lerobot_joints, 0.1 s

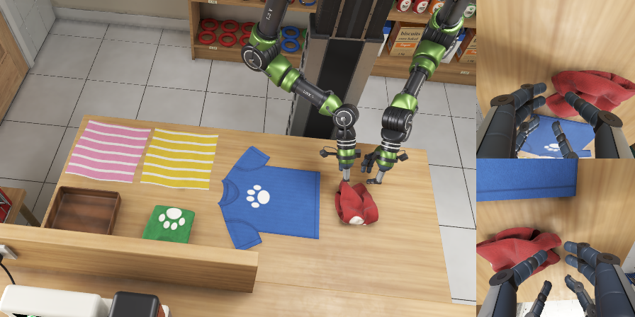R joints -58 -18 100 -35 -56 -104, 286 37 79, 0 20 -98, -100 2 0, 25, tips 0 -21 145, 12 21 146, -12 22 146. L joints -27 -33 110 -22 -39 -130, 289 119 80, 3 -20 -98, 99 12 0, 28, tips 0 23 145, 12 -22 147, -12 -22 147. Torso joints 788. Base. Camera 1114 -333 1356, -56 0 -83, -6 100 4
{"right_j1.pos": -57.8, "right_j2.pos": -18.3, "right_j3.pos": 100.5, "right_j4.pos": -34.7, "right_j5.pos": -55.7, "right_j6.pos": -103.8, "right_grip.pos": 20, "right_thumb_x.pos": 0.0, "right_thumb_y.pos": -21.1, "right_thumb_z.pos": 144.9, "right_index_x.pos": 11.5, "right_index_y.pos": 21.1, "right_index_z.pos": 146.5, "right_middle_x.pos": -11.5, "right_middle_y.pos": 21.7, "right_middle_z.pos": 146.3, "left_j1.pos": -26.7, "left_j2.pos": -33.5, "left_j3.pos": 109.8, "left_j4.pos": -21.6, "left_j5.pos": -38.7, "left_j6.pos": -129.8, "left_grip.pos": 22, "left_thumb_x.pos": 0.0, "left_thumb_y.pos": 22.6, "left_thumb_z.pos": 145.5, "left_index_x.pos": 11.5, "left_index_y.pos": -22.2, "left_index_z.pos": 146.8, "left_middle_x.pos": -11.5, "left_middle_y.pos": -22.3, "left_middle_z.pos": 146.6, "t1.pos": 787.6, "forward.pos": 0.0, "left.pos": 0.0, "turn_left.pos": 0.0}

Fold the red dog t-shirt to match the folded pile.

{"right_j1.pos": -58.5, "right_j2.pos": -17.3, "right_j3.pos": 97.6, "right_j4.pos": -35.6, "right_j5.pos": -54.2, "right_j6.pos": -101.4, "right_grip.pos": 23, "right_thumb_x.pos": 0.0, "right_thumb_y.pos": -23.8, "right_thumb_z.pos": 145.1, "right_index_x.pos": 11.5, "right_index_y.pos": 22.5, "right_index_z.pos": 146.4, "right_middle_x.pos": -11.5, "right_middle_y.pos": 22.6, "right_middle_z.pos": 146.2, "left_j1.pos": -27.3, "left_j2.pos": -32.7, "left_j3.pos": 107.1, "left_j4.pos": -22.3, "left_j5.pos": -36.6, "left_j6.pos": -128.2, "left_grip.pos": 23, "left_thumb_x.pos": 0.0, "left_thumb_y.pos": 23.2, "left_thumb_z.pos": 145.6, "left_index_x.pos": 11.5, "left_index_y.pos": -23.0, "left_index_z.pos": 147.0, "left_middle_x.pos": -11.5, "left_middle_y.pos": -22.9, "left_middle_z.pos": 146.8, "t1.pos": 787.6, "forward.pos": 0.0, "left.pos": 0.0, "turn_left.pos": 0.0}
